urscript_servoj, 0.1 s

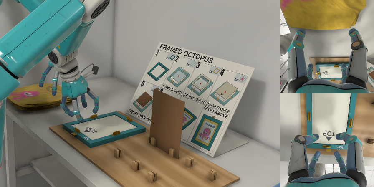R joints 137 32 -113 118 -85 47 51, 403 -19 851, 34 8 -94, -49 -83 -25, 60, tips 0 -36 123, 37 0 123, 0 37 123, -36 0 123. L joints 130 63 -118 119 -63 61 118, 408 203 864, 0 -1 -100, 60 80 0, 126, tips 0 72 123, 73 0 123, 0 -73 123, -73 0 123. Torso joints 286. Base. Camera -22 -1038 1300, 50 80 -33, 86 -51 7
servoj([2.3899, 0.5641, -1.9660, 2.0642, -1.4803, 0.8190, 0.8907]) # right
rq_move(134) # right
set_thumb([0.000, -0.036, 0.123]) # right
set_index([0.037, 0.000, 0.123]) # right
set_middle([0.000, 0.037, 0.123]) # right
set_ring([-0.036, 0.000, 0.123]) # right
servoj([2.2691, 1.0966, -2.0616, 2.0783, -1.1040, 1.0663, 2.0524]) # left
rq_move(0) # left
set_thumb([0.000, 0.072, 0.123]) # left
set_index([0.073, 0.000, 0.123]) # left
set_middle([0.000, -0.073, 0.123]) # left
set_ring([-0.073, 0.000, 0.123]) # left
set_torso([0.286])
set_base([0.000, 0.000, 0.0000])

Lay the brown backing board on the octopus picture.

servoj([2.3769, 0.6230, -1.9622, 2.0449, -1.4232, 0.8410, 0.7831]) # right
rq_move(152) # right
set_thumb([0.000, -0.030, 0.123]) # right
set_index([0.032, 0.000, 0.123]) # right
set_middle([0.000, 0.030, 0.123]) # right
set_ring([-0.032, 0.000, 0.123]) # right
servoj([2.2694, 1.0947, -2.0611, 2.0773, -1.1033, 1.0667, 2.0530]) # left
set_base([0.000, 0.000, 0.0001])
